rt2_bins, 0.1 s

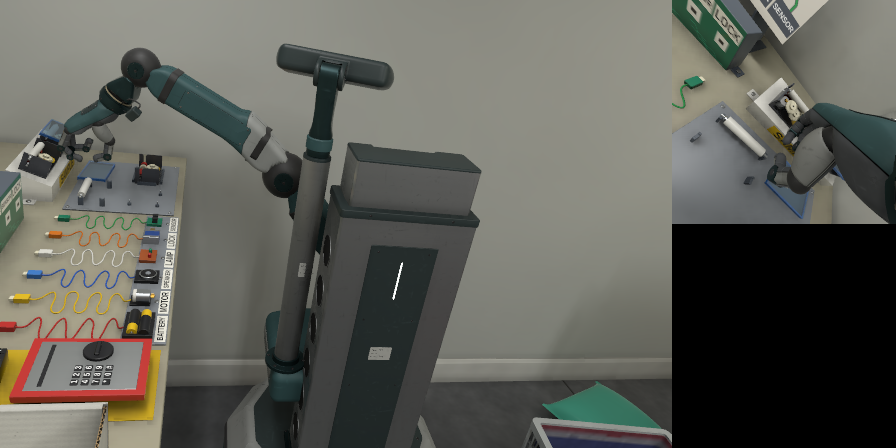R 152 613 840, 13 -5 -99, -2 100 -5, 9, tips 18 30 106, 18 64 108, 6 44 74. Base. Camera -1024 365 1290, 88 -23 -41, -18 -97 16

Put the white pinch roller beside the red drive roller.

0 128 128 128 128 128 128 232 128 128 128 128 128 128 128 128 128 118 128 128
